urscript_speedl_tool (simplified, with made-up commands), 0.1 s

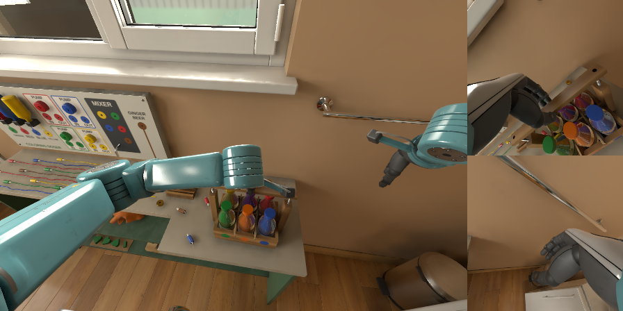R 392 349 289, 0 100 0, 74 0 67, 40, tips 15 20 124, 21 74 126, 4 74 125. L 50 412 306, 1 100 2, -16 2 -99, 19, tips 15 -28 124, 21 -61 126, 5 -63 126. Base. Camera 640, 0 69 72, 100 0 0

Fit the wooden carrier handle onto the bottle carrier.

right: speedl(in_tool([0.000, 0.000, 0.000, 0.00, 0.00, 0.00]), a=5)
right: rq_move(149)
right: set_thumb([0.000, 0.000, 0.000])
right: set_index([0.000, 0.000, 0.000])
right: set_middle([0.000, 0.000, 0.000])
left: speedl(in_tool([-0.004, -0.002, 0.008, 0.05, -0.07, -0.02]), a=5)
left: rq_move(244)
left: set_thumb([0.000, 0.000, 0.000])
left: set_index([0.000, 0.000, 0.000])
left: set_middle([0.000, 0.000, 0.000])
set_base([0.000, 0.000, 0.00])
